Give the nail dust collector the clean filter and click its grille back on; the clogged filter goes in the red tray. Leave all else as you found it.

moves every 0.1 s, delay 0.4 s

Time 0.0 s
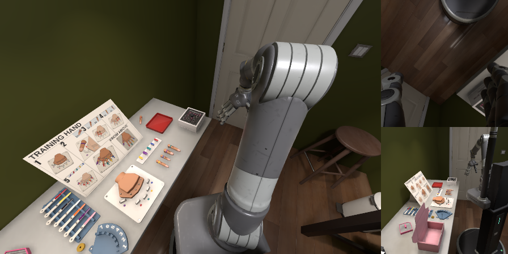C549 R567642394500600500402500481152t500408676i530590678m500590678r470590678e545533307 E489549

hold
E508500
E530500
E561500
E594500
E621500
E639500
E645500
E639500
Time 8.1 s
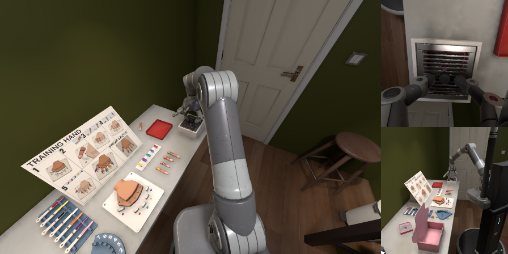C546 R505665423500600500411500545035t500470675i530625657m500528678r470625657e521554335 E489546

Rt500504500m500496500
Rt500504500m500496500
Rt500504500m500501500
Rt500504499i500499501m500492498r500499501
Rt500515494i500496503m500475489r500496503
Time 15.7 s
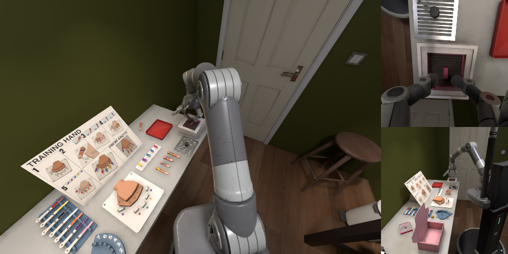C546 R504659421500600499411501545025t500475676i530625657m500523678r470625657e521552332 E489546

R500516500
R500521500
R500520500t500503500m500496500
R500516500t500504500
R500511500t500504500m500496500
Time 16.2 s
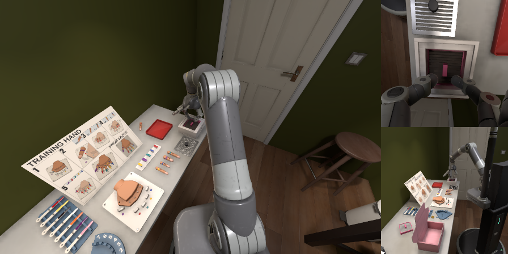C546 R505661423500600500410500545025t500475676i530624657m500523678r470624657e521553334 E489546

R500506499t500504500m500496500
Rt500504500m500496500
R500500500t500504500m500496500
Rt500504500m500495500
Rt500504500m500495500
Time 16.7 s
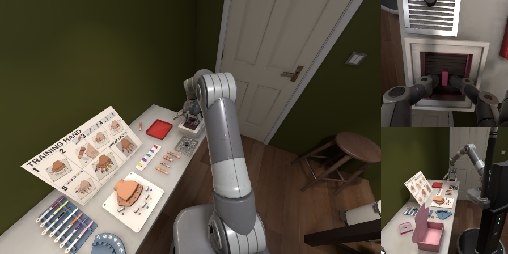C546 R505671423500600500411500545018t500478676i530624657m500520678r470624657e521557337 E489546

Rt500499500m500499500
Rt500505498i500499501m500491496r500499501
Rt500510496i500495504m500483492r500495504
Rt500515493i500491508m500478489r500491508
Rt500514494m500479490
R500496500t500514494i500492506m500479490r500492506
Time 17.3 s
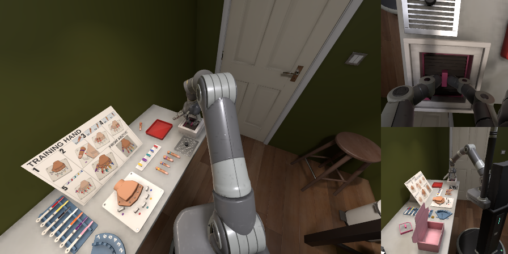C546 R505671423500600500410500545009t500482676i530624657m500515679r470624657e521557337 E489546

R500489500i500492506r500492506
R500481500i500492505r500492505
R500475500i500493505r500493505
R494473500
R484474499i500496503r500496503
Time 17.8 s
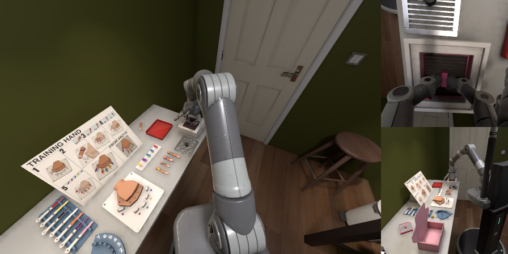C546 R505671423500600500411500545006t500484675i530615665m500513677r470615665e521556337 E489546

R470480499i500501499r500501499
R458487498
R451493498500499500500
R449497498
R449501498500499500500
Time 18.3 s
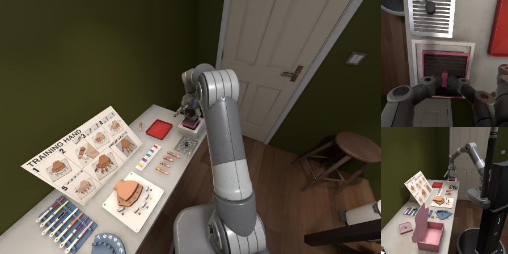C546 R501658423500600500410500545006t500484675i530606672m500513677r470606672e520553333 E489546

R449505498
R450509498500499500500
R452513498500498500500
R456518499
R463524499
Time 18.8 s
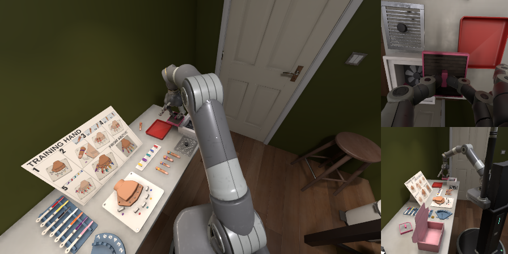C546 R475654422500600500410500544006t500484675i530603673m500513677r470603673e509557334 E489546

R474525499
R487521499
R496513500
R499505500
hold
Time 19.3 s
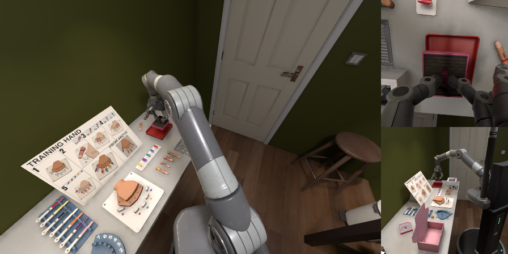C546 R450663421501600499409501542006t500484675i530603673m500513677r470603673e496569338 E489546

hold
hold
R500505499
R500511498500499501500
R500513498
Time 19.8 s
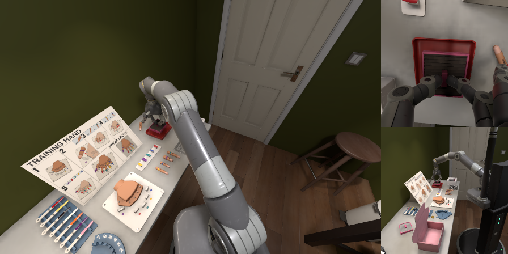C546 R446670421500600500409500542006t500484675i530603673m500513677r470603673e493573339 E489546

R500512499
R500511500
R500510500
hold
R500501500
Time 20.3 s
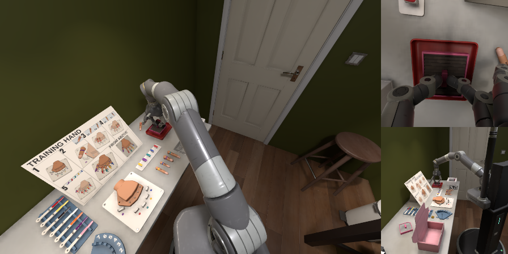C546 R446674420499600500409500541006t500484675i530603673m500513677r470603673e494573339 E489546

hold
hold
R500501500t500510496i500503498m500484493r500503498
Rt500504499i500501499m500494498r500501499
Rt500499500i500501500m500501500r500501500
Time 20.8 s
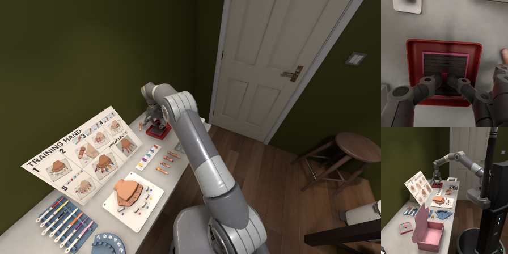C546 R446678420499600500409500541006t500484675i530603673m500513677r470603673e493575340 E489546

R501499500t500498500m500502500
R501493500t500496500m500503500
R500485499t500496500i500501499m500503500r500501499
R502477495t500494500i500511493m500507500r500511493
R504473489500500499500t500495500i500514490r500514490
R506469478t500496500i500516488r500516488e504470479
R507467469e507463472
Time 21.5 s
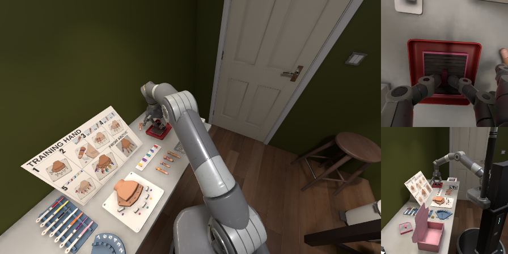C546 R446676420499600500409500541012t500481675i530603673m500517678r470603673e494574340 E489546

R507468463i500509493r500509493
R507471461i500509492r500509492
R506472460i500505496r500505496
R504473458i500503497r500503497
R503475457
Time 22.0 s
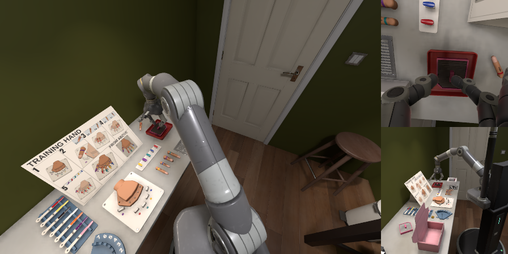C546 R448659409500600501409499541024t500475675i530617663m500523678r470617663e496560330 E489546

R503476457i500501499r500501499
R502476456
R501477455
R500479455
R499480456
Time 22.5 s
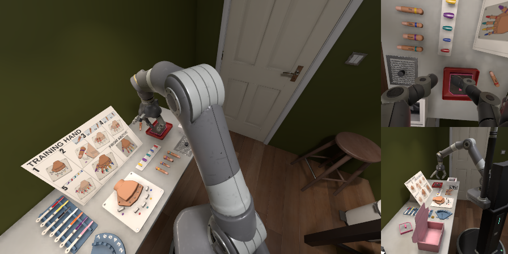C546 R451645386500600501409499541025t500475675i530624658m500523678r470624658e504542312 E489546

R499481458
R499483462
R499488471
R499492482
R499497492
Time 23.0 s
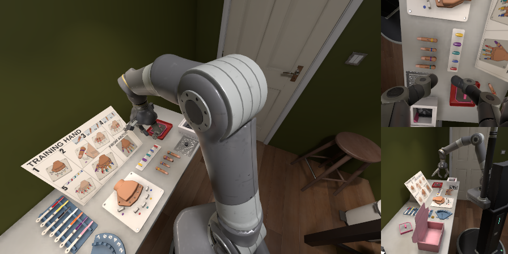C546 R452632361500600501409499541025t500475675i530624657m500523678r470624657e513531293 E489546

R499499498
hold
R500500500
hold
hold
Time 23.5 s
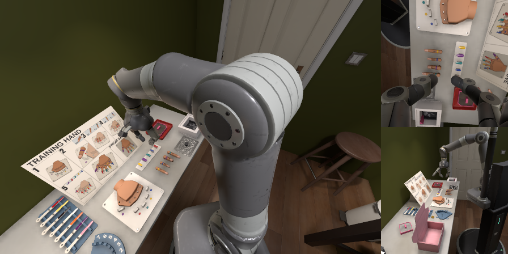C546 R451628350500600500409500541025t500475675i530624657m500523678r470624657e519527284 E489546

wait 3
B501500503
B503500510
R500501500 B506500521
B509500533
R499500499 B512500543
B515501552
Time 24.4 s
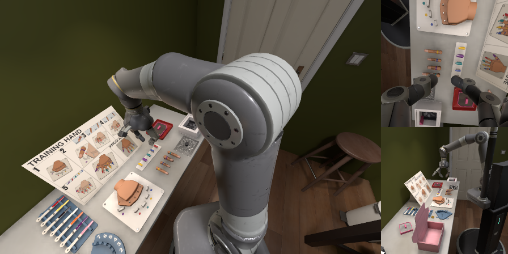C546 R451627350500600500409500541025t500475675i530624657m500523678r470624657e519528284 E489546

B518501560
R499500500 B519501566
B520501571
B521502574
B522502576
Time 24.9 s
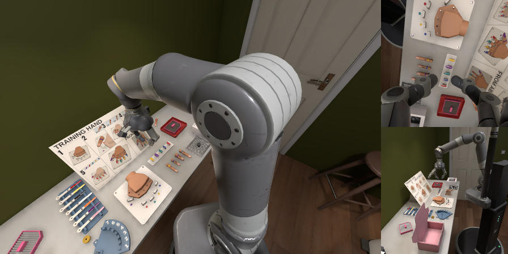C546 R451628350500600500409500541025t500475675i530624657m500523678r470624657e519528284 E489546

B522502574
B521502572
B520501569
B519501564
B517501559
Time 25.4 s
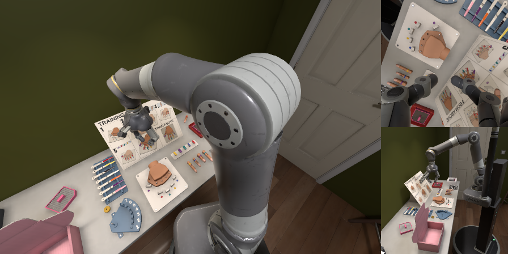C546 R451628349500600500409500541025t500475675i530624657m500523678r470624657e520528284 E489546

B514501551
B512501541
R501500500 B509501531
R501500501 B506500520
B502500509
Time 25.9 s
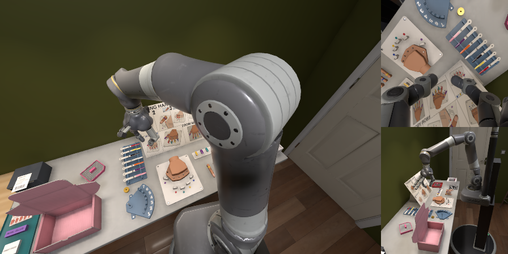C546 R451628349500600500409500541025t500475675i530624657m500523678r470624657e519528284 E489546

R501499500
hold
hold
hold
R491500500500501500500
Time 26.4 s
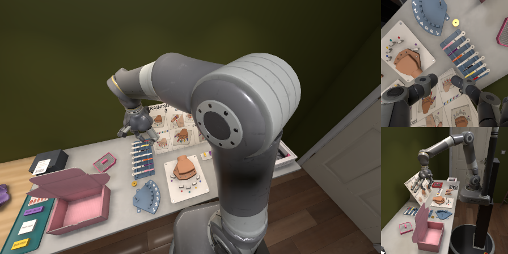C546 R451628350500600500409500541025t500475675i530624657m500523678r470624657e518528284 E489546

R481500501500502500500
R467503502500502500500
R456504503500503500500
R449506503500504500500
R447508503500505500500
